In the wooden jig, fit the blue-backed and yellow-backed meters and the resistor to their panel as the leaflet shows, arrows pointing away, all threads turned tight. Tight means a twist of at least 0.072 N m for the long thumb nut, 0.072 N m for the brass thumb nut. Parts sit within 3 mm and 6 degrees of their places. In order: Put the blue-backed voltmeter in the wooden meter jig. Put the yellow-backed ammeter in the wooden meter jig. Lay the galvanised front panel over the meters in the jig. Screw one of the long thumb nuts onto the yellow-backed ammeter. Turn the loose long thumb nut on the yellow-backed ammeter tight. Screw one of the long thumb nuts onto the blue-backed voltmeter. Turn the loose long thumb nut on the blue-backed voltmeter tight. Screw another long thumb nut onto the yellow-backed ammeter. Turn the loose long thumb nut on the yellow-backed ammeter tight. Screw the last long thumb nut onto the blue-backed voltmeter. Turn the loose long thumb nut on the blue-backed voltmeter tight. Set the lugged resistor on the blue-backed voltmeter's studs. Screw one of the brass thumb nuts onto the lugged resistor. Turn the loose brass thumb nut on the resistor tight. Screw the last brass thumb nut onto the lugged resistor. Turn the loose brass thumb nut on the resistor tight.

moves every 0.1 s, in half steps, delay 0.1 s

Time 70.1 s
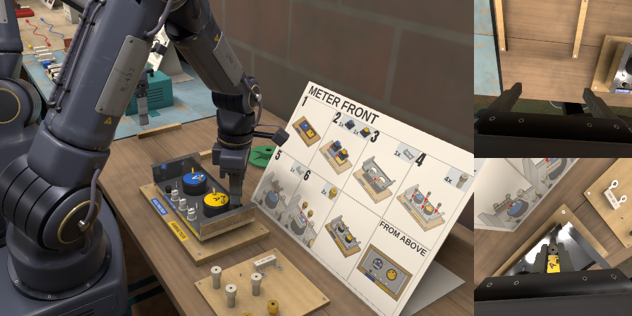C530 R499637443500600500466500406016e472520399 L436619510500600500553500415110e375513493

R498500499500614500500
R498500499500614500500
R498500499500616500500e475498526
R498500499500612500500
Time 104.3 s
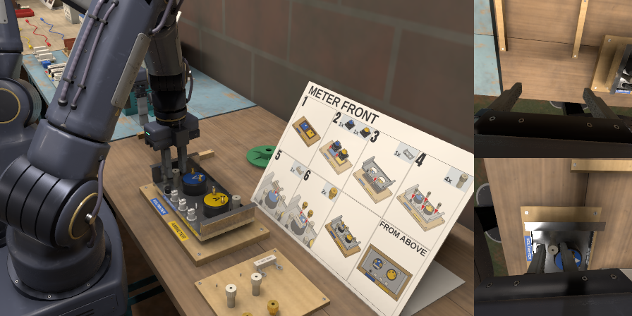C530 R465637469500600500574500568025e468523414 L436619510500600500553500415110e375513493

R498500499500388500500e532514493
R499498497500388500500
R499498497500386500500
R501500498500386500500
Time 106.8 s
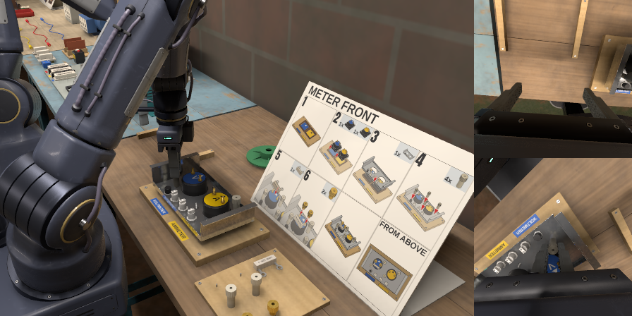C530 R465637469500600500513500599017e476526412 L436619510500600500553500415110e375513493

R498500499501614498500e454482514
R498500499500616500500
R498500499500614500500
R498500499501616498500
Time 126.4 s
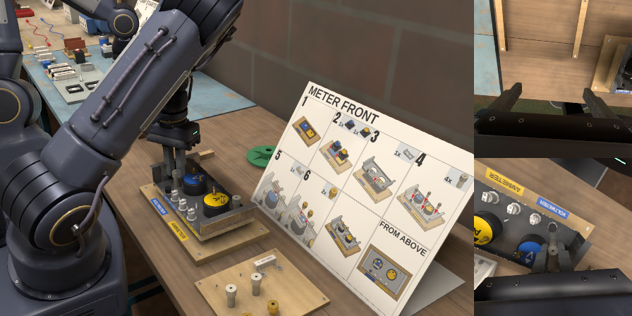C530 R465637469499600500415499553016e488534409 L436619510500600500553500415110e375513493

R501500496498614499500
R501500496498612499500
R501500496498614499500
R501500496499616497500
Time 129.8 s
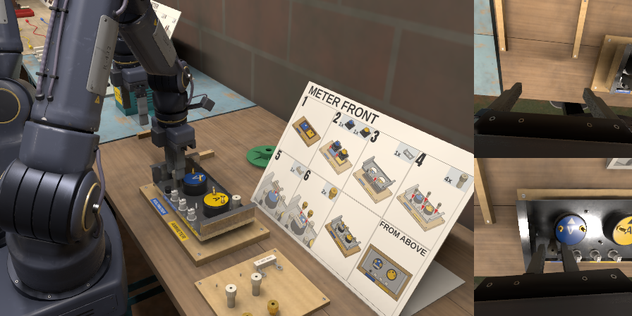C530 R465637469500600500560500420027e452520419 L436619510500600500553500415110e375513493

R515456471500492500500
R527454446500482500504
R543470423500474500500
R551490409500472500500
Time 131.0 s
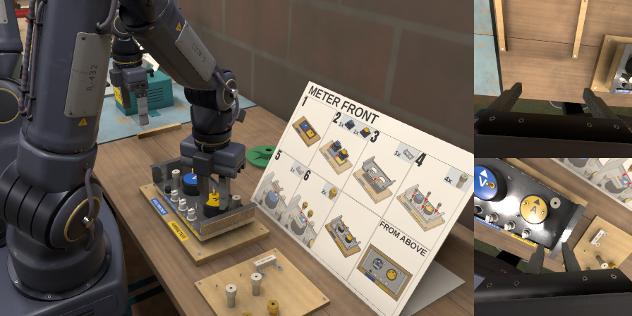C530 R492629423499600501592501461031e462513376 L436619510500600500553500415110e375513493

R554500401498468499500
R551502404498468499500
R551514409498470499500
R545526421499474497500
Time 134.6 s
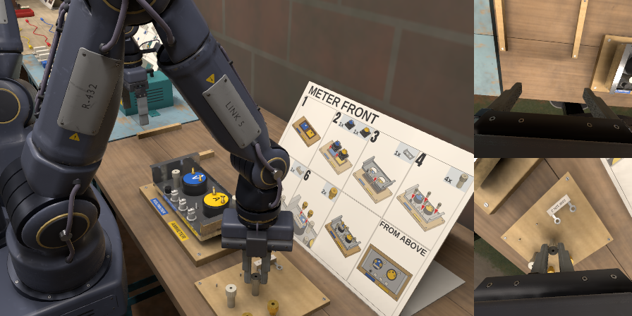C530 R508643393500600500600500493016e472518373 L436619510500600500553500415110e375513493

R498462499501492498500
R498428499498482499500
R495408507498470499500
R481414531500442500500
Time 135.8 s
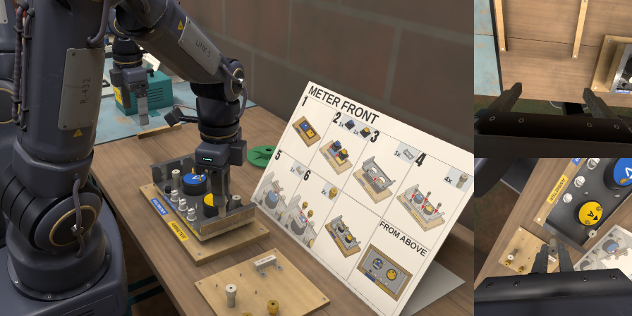C530 R491623424501600500521500598016e463514371 L436619510500600500553500415110e375513493

R446502596500384500500
R453518582501392503500
R462536566501398503500
R478546538502426501500
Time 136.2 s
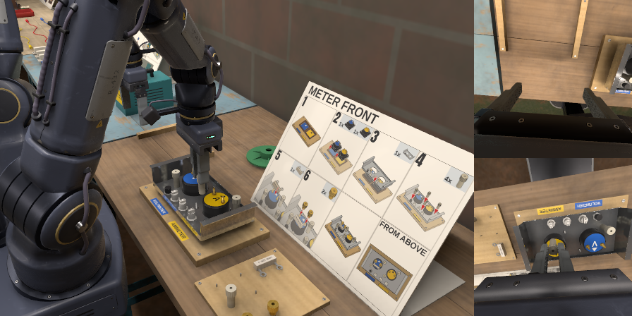C530 R481624443501600499444501583016e469516384 L436619510500600500553500415110e375513493

R492540512503456499500
R498524499501480498500
R499508497500494500500
hold
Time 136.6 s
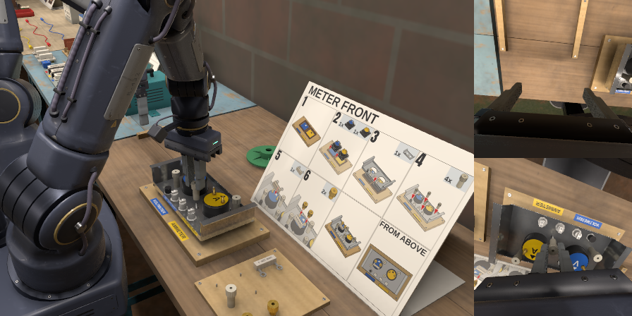C530 R478632448501600500417500556016e474519392 L436619510500600500553500415110e375513493

hold
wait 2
R499500497
R501500496
hold
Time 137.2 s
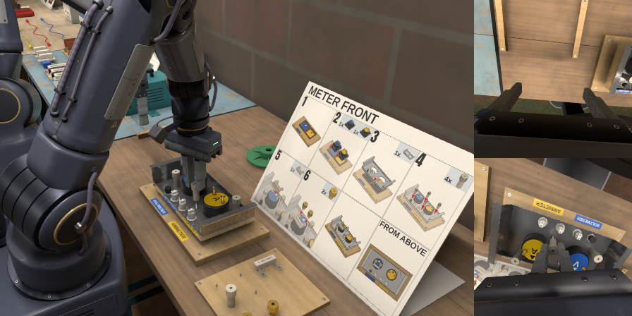C530 R478632448500600500417500556016e474519392 L436619510500600500553500415110e375513493

R499498497
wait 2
R498500499
R498504499
R498508499
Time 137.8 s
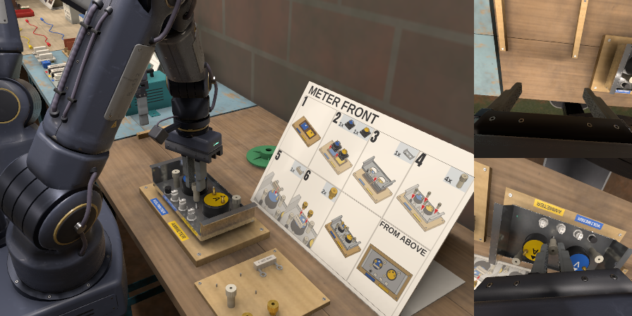C530 R478632448500600500417500556016e474519392 L436619510500600500553500415110e375513493

R498510499
R498510499
R498508499
R498508499
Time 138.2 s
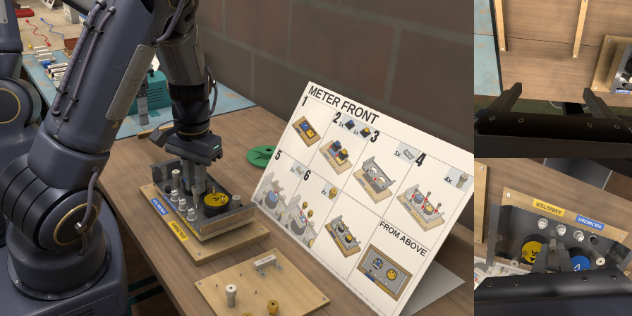C530 R478634448500600500417500556016e475520393 L436619510500600500553500415110e375513493

R499510497
R499510497
R498508499
R498506499
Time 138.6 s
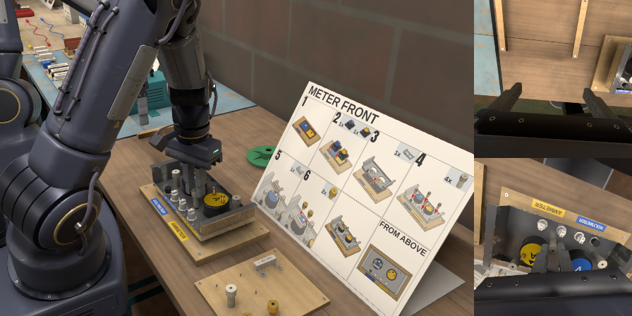C530 R478637448500600500417500556016e476521395 L436619510500600500553500415110e375513493

R498498499
hold
hold
hold
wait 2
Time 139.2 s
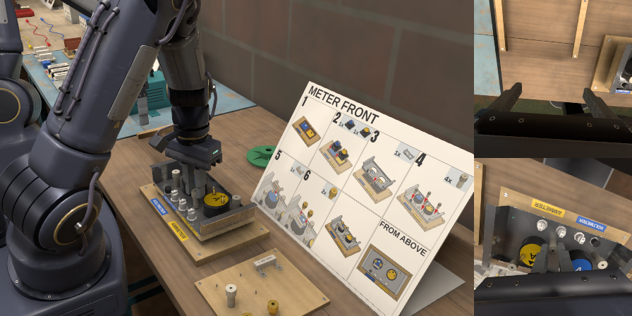C530 R478637448500600500417500556016e476521395 L436619510500600500553500415110e375513493

R501500498500546500500
R501500498501592498500
R500500500501616498500
R500500500501616498500
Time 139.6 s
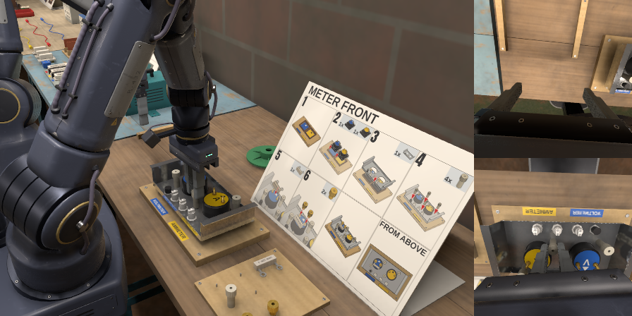C530 R478637448500600500446500584016e474520396 L436619510500600500553500415110e375513493

R500500500500616500500
R500500500500616500500e465490522
R501500498501616498500
R501500498499616497500
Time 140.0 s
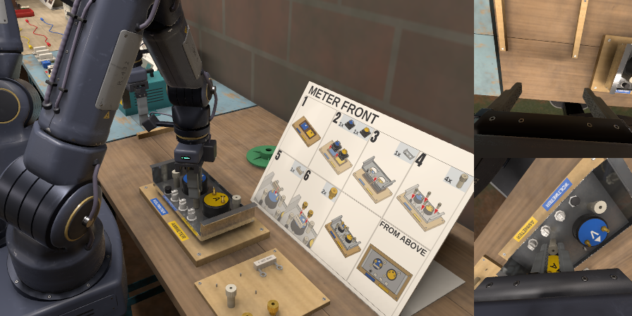C530 R478637448500600500525500597016e468518399 L436619510500600500553500415110e375513493

R501500498498618499500
R501500498501614498500
R499500497501616498500
R499500497501616498500e459496528
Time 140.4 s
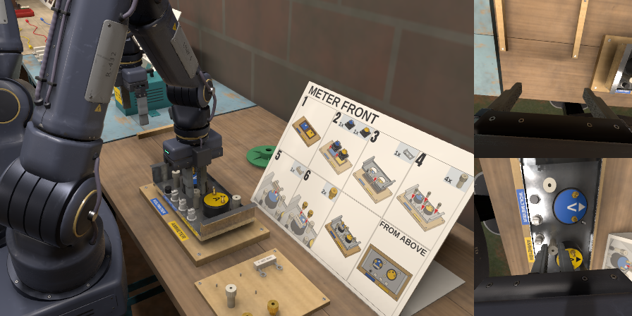C530 R478637448500600500588500547016e461516403 L436619510500600500553500415110e375513493

R499500497500616500500
R499500497498616499500
R499500497498614499500
R499500497500616500500
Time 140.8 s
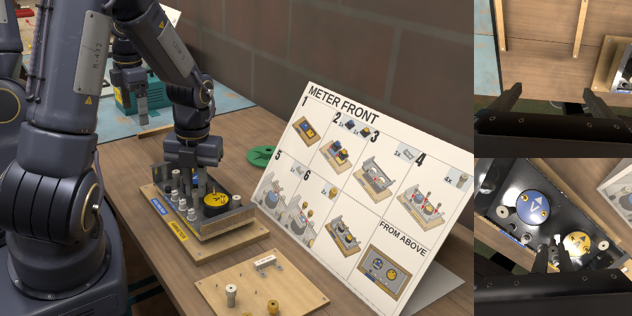C530 R478637448500600500594500467016e454515408 L436619510500600500553500415110e375513493

R499500497501616498500e454504531
R499500497499614497500
R499500497498616499500
R499500497500614500500
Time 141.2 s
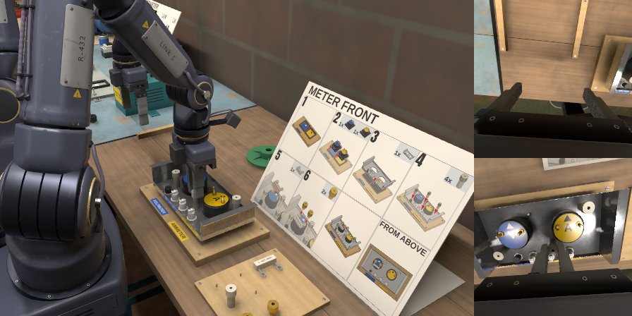C530 R478637448501600500540500408016e445516414 L436619510500600500553500415110e375513493

R498500496500614500500
R498500496500616500500e448518537
R497500498500616500500
R498500499498614499500
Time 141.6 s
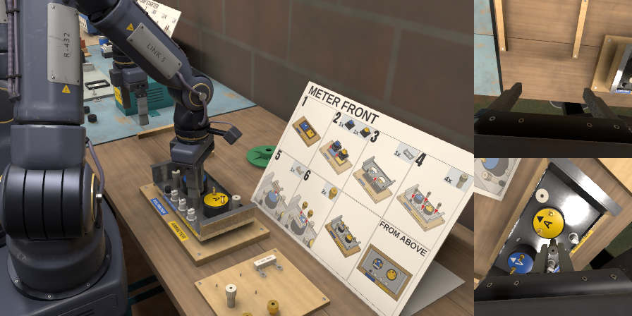C530 R478637448500600500459500409016e435518420 L436619510500600500553500415110e375513493

R499500497498612499500
R499500497500614500500
R498500499501614498500
R498500499501606498510
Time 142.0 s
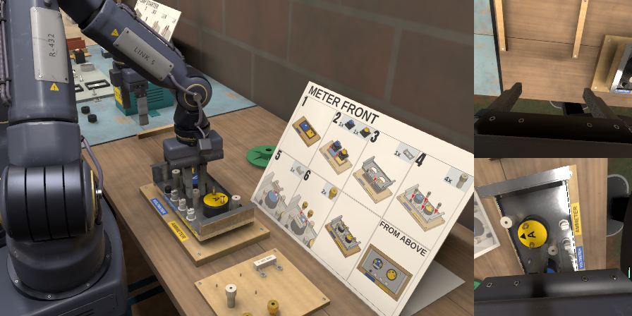C530 R478637448500600500405500467016e426524428 L436619510500600500553500415110e375513493

R498500499500556500508
R499500497500502500500
R499500497500444500500e517486485
R499500497500408500500
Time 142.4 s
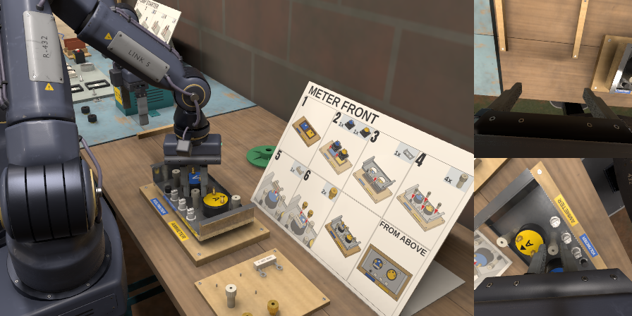C530 R478637448500600500400500494024e421527432 L436619510500600500553500415110e375513493

R499498497500390500500
R499498497500388500500
R499498497500386500500
R499498497500386500500
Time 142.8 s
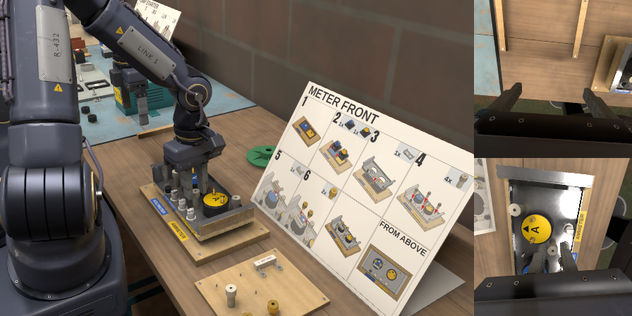C530 R478637448500600500432500426024e429522425 L436619510500600500553500415110e375513493

R499498497500388500500e544482467
R498498499500386500500
R498498499500388500500
R499498497500388500500
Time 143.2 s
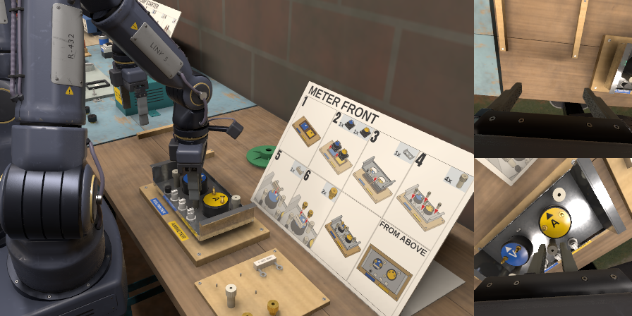C530 R478637448501600500507500400024e438517418 L436619510500600500553500415110e375513493

R501498498500388500500
R499498497500388500500e541494472
R499498497499390502500
R498500499499388502500
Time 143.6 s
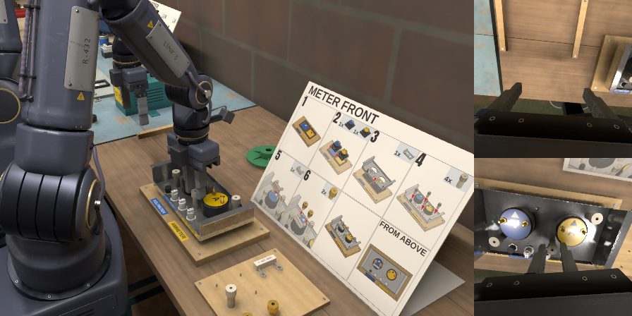C530 R478636448501600500576499436024e447515411 L436619510500600500553500415110e375513493

R500500500500388500500
R499500497500388500500
R499498497500390500500e532502478
R498498499500388500500
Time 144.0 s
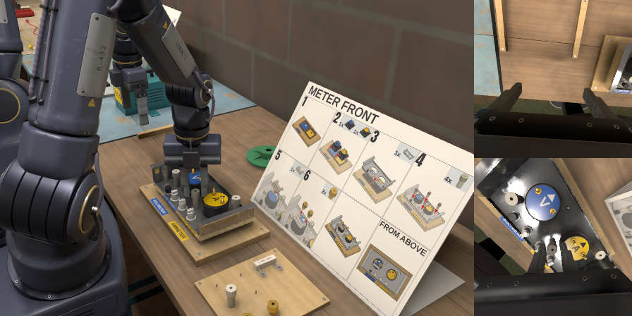C530 R478637448500600500599500511024e456515406 L436619510500600500553500415110e375513493

R498498499500390500500
R499498497500388500500
R499500497500386500500
R498500499500388500500
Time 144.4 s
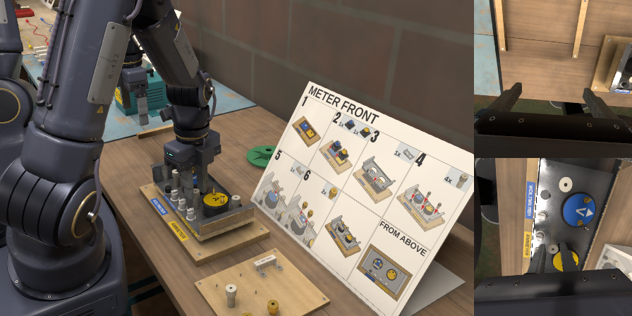C530 R478636448501600500562500578024e463516402 L436619510500600500553500415110e375513493

R500498500500388500500e527508485
R500498500500388500500
R498498499500388500500
R499498497500390500500
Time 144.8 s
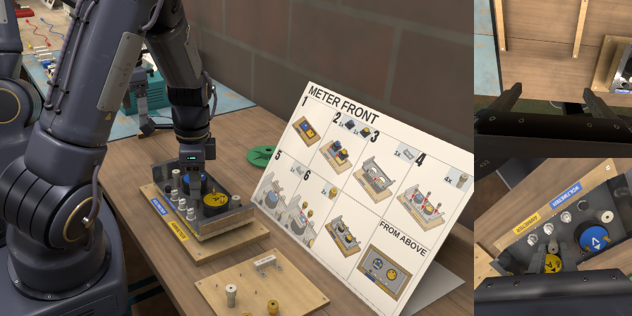C530 R478636448500600500486500599024e469518398 L436619510500600500553500415110e375513493

R499498497500388500500
R499500497500394500476
R498500499500428500500
R498500499500466500500
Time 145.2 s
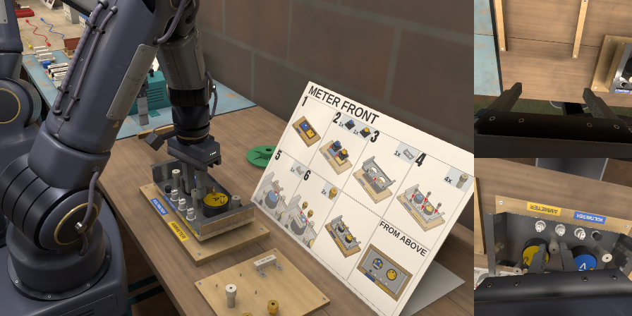C530 R478636448500600500422500563024e475520394 L436619510500600500553500415110e375513493

R498498499500490500500
hold
hold
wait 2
R499500497500546500500e483492510
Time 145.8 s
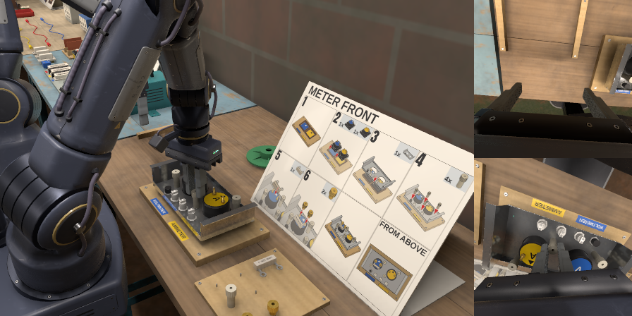C530 R478636448500600500417500556016e477521394 L436619510500600500553500415110e375513493

R499500497500592500500
R499500497500614500500
R499500497500614500500
R499500497500614500500
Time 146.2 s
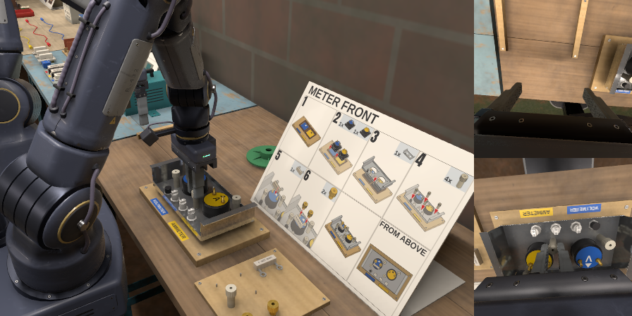C530 R478636448500600500456500590016e472519396 L436619510500600500553500415110e375513493

R499500497500614500500
R499500497500616500500e465490522
R499500497500616500500
R499500497500618500500
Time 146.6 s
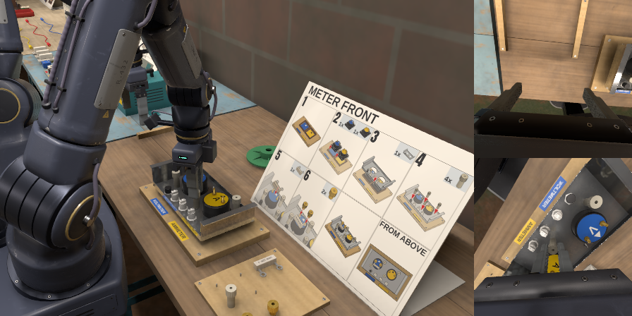C530 R478636448500600500535500594016e466517400 L436619510500600500553500415110e375513493

R499500497500614500500
R499500497500614500500
R499500497498614499500
R499500497498614499500e456498528
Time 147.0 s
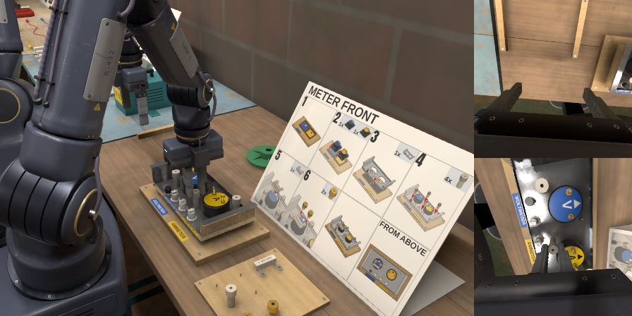C530 R478636448500600500593500537016e460516404 L436619510500600500553500415110e375513493

R499500497500616500500
R499500497501616498500
R499500497498618499500
R499500497500614500500
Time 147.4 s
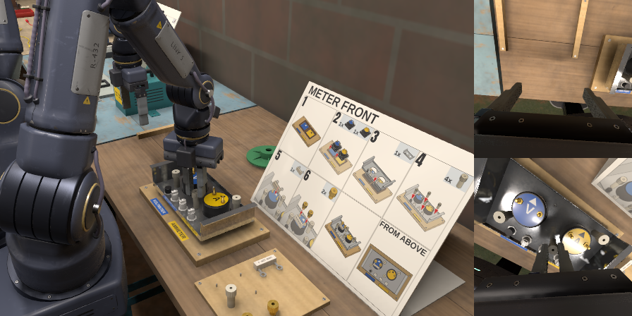C530 R478636448500600500590500457016e451515409 L436619510500600500553500415110e375513493

R499500497500614500500
R498500499498614499500e451508536
R498500499498614499500
R498500499500614500500
